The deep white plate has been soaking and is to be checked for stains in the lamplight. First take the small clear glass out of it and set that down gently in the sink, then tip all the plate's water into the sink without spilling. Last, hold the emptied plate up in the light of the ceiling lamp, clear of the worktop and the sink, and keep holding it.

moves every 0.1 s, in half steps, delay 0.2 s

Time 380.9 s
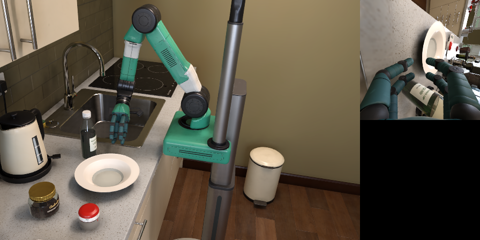C528 R449676537496561421497421439025t519479647i518520646m482520647r482480647e472565583

R499530447
R498526449
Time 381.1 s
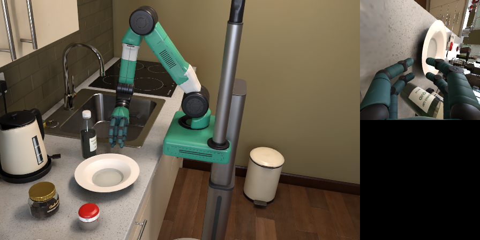C528 R448678533497561421497421439025t519479647i518520646m482520647r482480647e469567581

R498520451
R498514455
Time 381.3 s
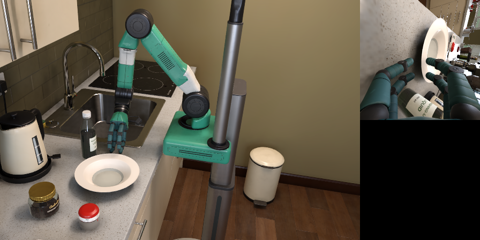C528 R448682528497561421497421439025t519479647i518520646m482520647r482480647e466569577

R497512461
R498512468
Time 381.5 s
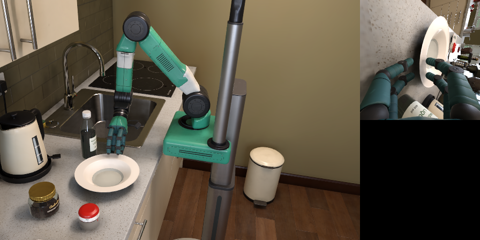C528 R448684523497562421497421439025t519479647i518520646m482520647r482480647e463571573

R500512472
R499510476
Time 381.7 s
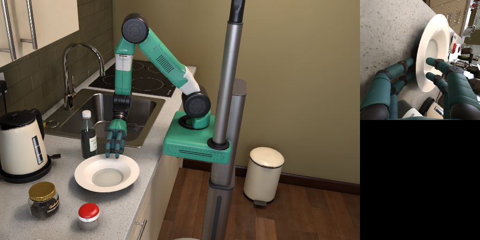C528 R448685519497562421497421438025t519479647i518520646m482520647r482480647e462572570

R500506486
hold
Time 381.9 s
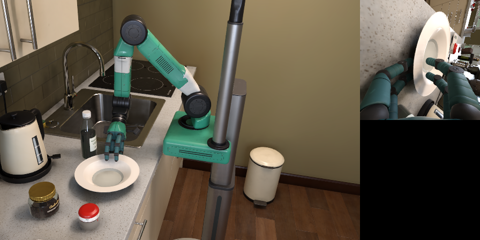C528 R448686516497562421497421438025t519479647i518520646m482520647r482480647e462573567

R500500500
Rt500505500i500495500m500494500r500506500
